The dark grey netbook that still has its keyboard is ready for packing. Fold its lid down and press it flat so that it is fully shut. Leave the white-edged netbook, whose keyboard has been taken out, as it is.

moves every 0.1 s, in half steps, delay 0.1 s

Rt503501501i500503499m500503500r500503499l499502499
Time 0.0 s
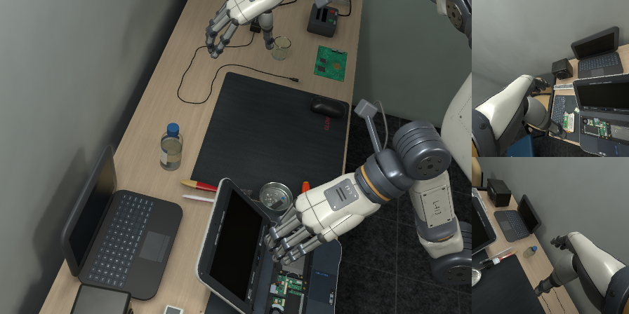C551 R532671452500600500406500467096t515488623i521606624m504606625r487607622l472604602e606638501 L558672352500600500594500535096t515512623i521394624m504394625r487393622l472396602e621677351

Rt499512501i501509496m500511497r499512496l497505497
Rt498522503i501509496m500511498r499511496
Rt497537502i501508496m500510498l497504497
Rt500536499i501506497l498504497
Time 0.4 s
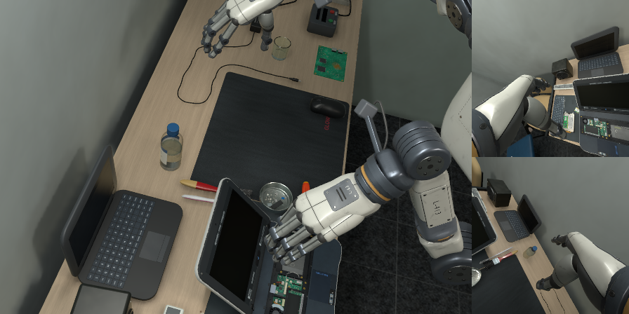C551 R532671452500600500406500467096t514503625i522612622m504617623r487617618l469609600e606638501 L558672352500600500594500535096t515512623i521394624m504394625r487393622l472396602e621677351

Rt502534496l498504497
Rt504530493
Rl499504496
Rl499504496
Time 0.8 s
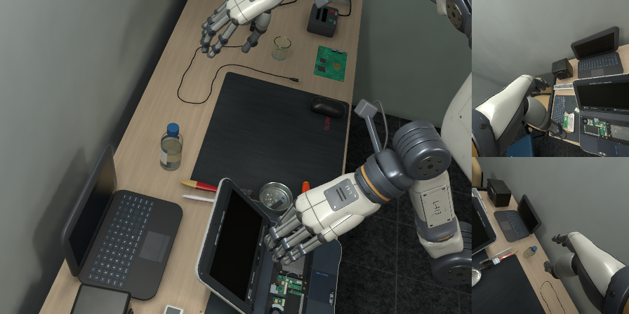C551 R532671452500600500406500467054t517548621i522614621m504620623r487618618l467613597e606638501 L558672352500600500594500535096t515512623i521394624m504394625r487393622l472396602e621677351

Rl499504496
hold
hold
R494502495499502504500l499504496
R488506487497504509500
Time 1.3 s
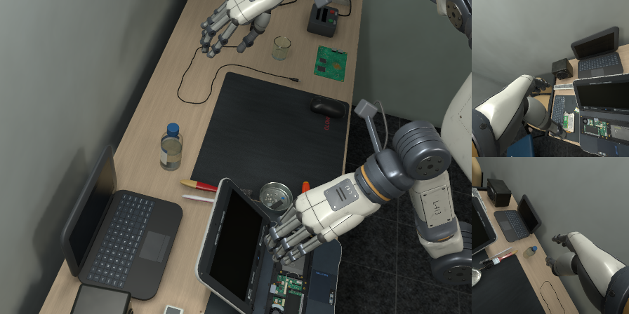C551 R532671452500600500406500467050t518552619i522614620m504620623r487618618l467614596e606638501 L558672352500600500594500535096t515512623i521394624m504394625r487393622l472396602e621677351

R478508478493508517500
R468510470493510523500
R458512461494512527500l499503497
R452512454493514530500
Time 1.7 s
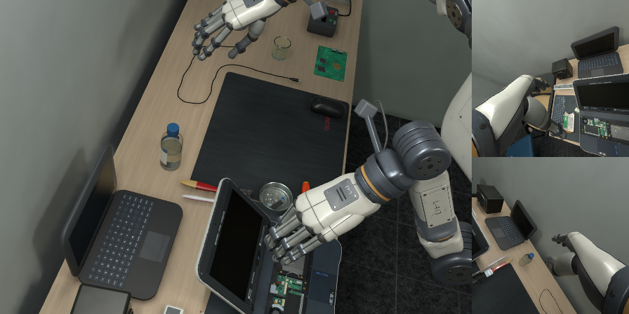C551 R526673446486599496405485473050t518552619i522615620m504620623r486618618l467615595e604638500 L558672352500600500594501535096t515512623i521394624m504394625r487393622l472396602e621677351

R453508456493514525500e462504485
R456504461496512520500e465548469
R456504461497512516500e468578453
R451504452496514514500e458586434
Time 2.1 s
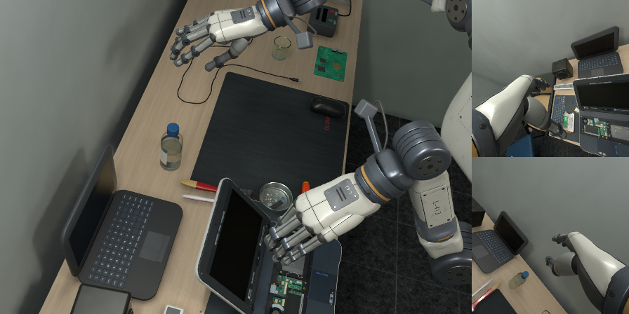C551 R515674437469595494407468482050t518552619i522615620m504620623r486618618l467616594e597646494 L558672352500600500594501535096t515512623i521394624m504394625r487393622l472396602e621677351

R437500440498518513500
R426492431500518506500
R423486428499518498500
R426480431499520490500l499502498
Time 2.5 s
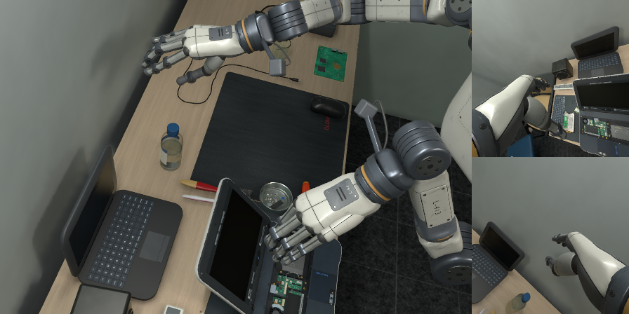C551 R501674424463593498407462495050t518552619i522615620m504620623r486618618l467616594e581660472 L558672352500600499594501535096t515512623i521394624m504394625r487393622l472396602e620677351

R429476434499520484500
R433474440500518479500
R438474444498516473500
R445474452495514472500
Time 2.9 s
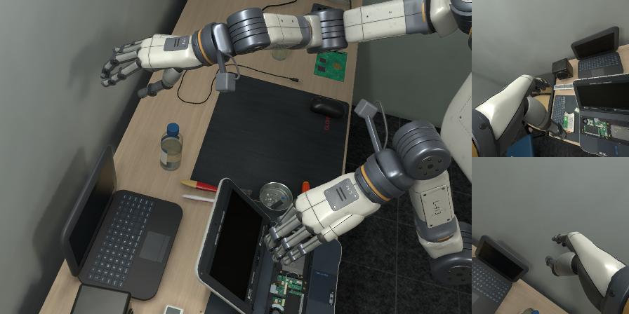C551 R486669409476597502403476508050t518552619i522615620m504620623r486618618l466616594e565652447 L558672352500600499594501535096t515512623i521394624m504394625r487393622l472396602e620677351

R452476461496512474500
R464480472495508478500i500502499
R478488482495506485500
R487496492497504490500
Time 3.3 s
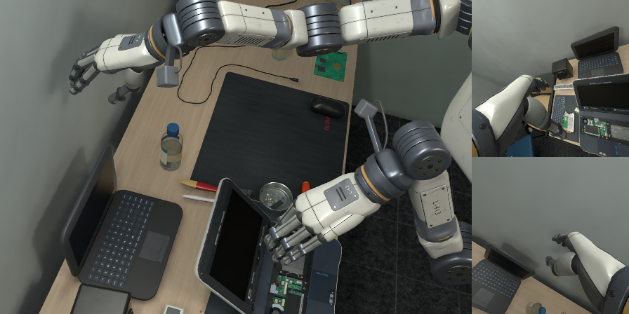C551 R477664401494600501402493516051t518552619i523616620m504620623r486618618l466616593e559636431 L558672352500600500594501535096t515512623i521394624m504394625r487393622l472396602e620677351

hold
hold
hold
hold
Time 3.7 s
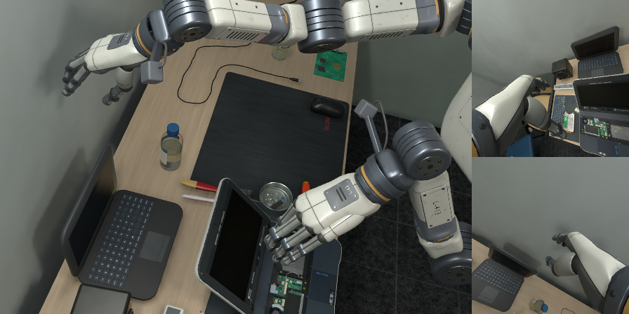C551 R476664400497600501402496517051t518552619i523617619m504620623r486618618l466616593e559634429 L558672352500600500594500535096t515512623i521394624m504394625r487393622l472396602e620677351

hold
hold
R500508500 L500508500
R500518500e499516503 L500518500e502518499
R500530500e499530503 L500532500e498532501
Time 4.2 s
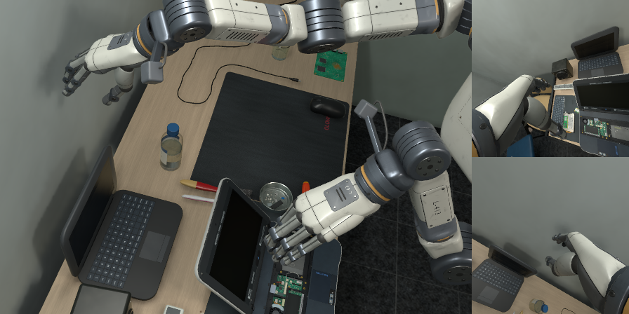C551 R476665401496600501402496517051t518552619i523617619m504620623r486618618l466617593e559636430 L558673352499600500594501535096t515512623i521394624m504394625r487393622l472396602e621679351

R500540500e500542500 L500542500e498542501
R500548500e500546500 L500548500e504546501
R500552500e500548500 L500550500e506546500
R500548500e500546500 L500548500e506544498
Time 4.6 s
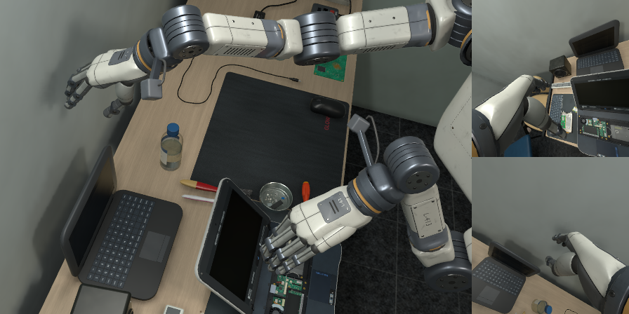C551 R476675401496600501402496517051t518552619i523617619m504620623r486618618l466617593e559646430 L558683352500600500594500535096t515512623i521394624m504394625r487393622l472396602e622688351

R500542500e500542500 L500542500e500542500
R500538500e500540500 L500538500e498540501
R500540500e500540500 L500538500e498540501
R500542500e500540500 L500540500e500540500
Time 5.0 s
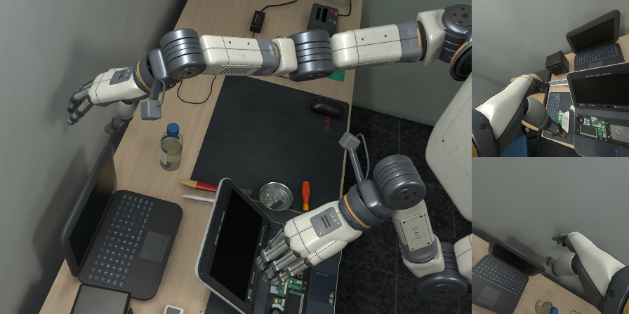C551 R476683401496600501402496517051t518552619i523617619m504620623r486618618l466617593e559653430 L558691352500600500594500535096t515512623i521394624m504394625r487393622l472396602e622695351

R500542500e500540500 L500542500e500540500
R500540500e500540500 L500540500e500540500
R500538500e500540500 L500540500e500540500
R500540500e500540500 L500540500e500540500
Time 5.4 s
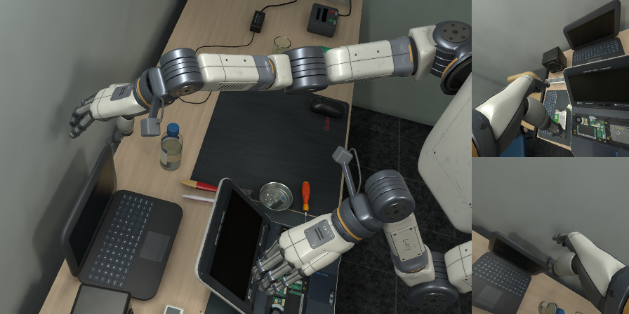C551 R476692401496600501402496517051t518552619i523617619m504620623r486618618l466617593e559661430 L558700352500600500594500535096t515512623i521394624m504394625r487393622l472396602e622704351

R500540500e500540500 L500540500e500540500
R500540500e500540500 L500540500e499540498
R500538500e500540500 L500538500e497540499
R500532500e500536500 L500532500e494538500
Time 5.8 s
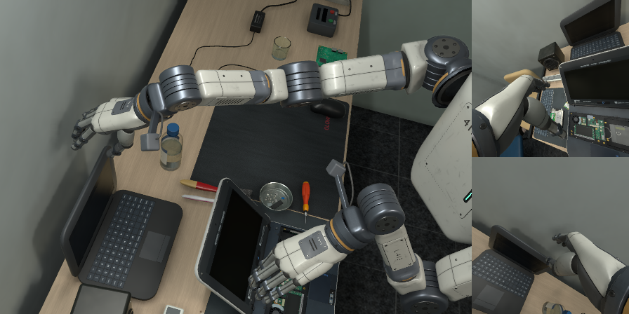C551 R476701401496600501402496517051t518552619i523617619m504620623r486618618l466617593e559670430 L558709352500600500594500535096t515512623i521394624m504394625r487393622l472396602e622713351

R500524500e497530499 L500524500e490532501
R500512500 L500512500e494518500
L500504500
hold
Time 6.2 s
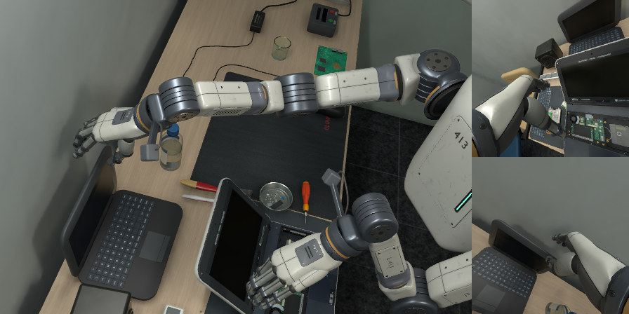C551 R476706401496600501402496518051t518552619i523617619m504620623r486618618l466617593e559677430 L558715352500600500594500535096t515512623i521394624m504394625r487393622l472396602e620720351

hold
hold
R500504500
R500514500
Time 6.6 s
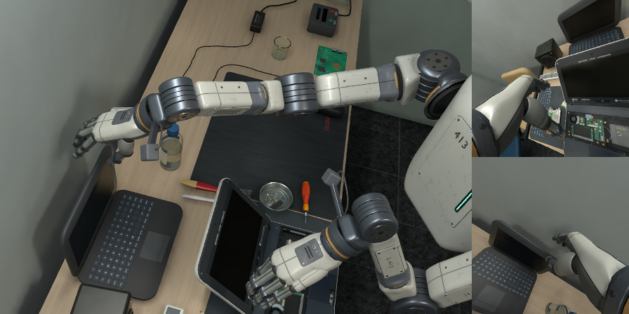C551 R476706401496600501402496517051t518552619i523617619m504620623r486618618l466617593e559676430 L558714352500600500594501535096t515512623i521394624m504394625r487393622l472396602e620719351

R500528500
R494544502
R490556503
R488562502
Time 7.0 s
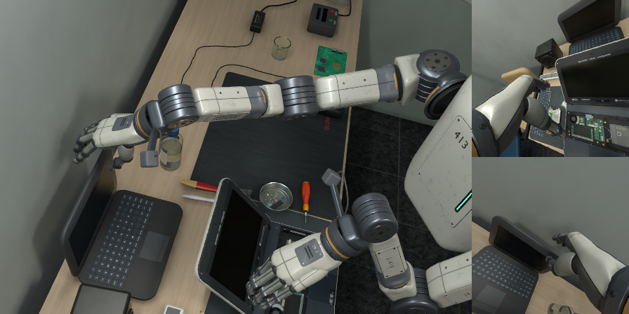C551 R476714401497600501402496517051t518552619i523617619m504620623r486618618l466617593e560680429 L558715352500600500594500535096t515512623i521394624m504394625r487393622l472396602e621719351

R488562502
R488556502
R488542502
R494534502500500500500
